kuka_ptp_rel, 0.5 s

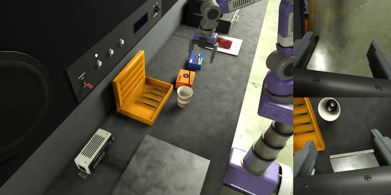R joints 56 -10 -7 104 -11 68 -61, 147 -526 1277, 0 0 -100, 0 100 0, 94. L joints -41 24 -1 99 -16 71 46, 362 -34 1284, 0 0 -100, 0 100 0, 94. Torso joints 391. Camera 992 -380 1873, -61 -32 -73, -45 89 -2

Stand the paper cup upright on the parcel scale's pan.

R: PTP_REL {A1 -1.42, A2 2.95, A3 3.64, A4 4.75, A5 -10.41, A6 -2.46, A7 2.55}
L: PTP_REL {A1 0.01, A2 0.08, A3 0.00, A4 -0.09, A5 0.01, A6 0.03, A7 -0.01}
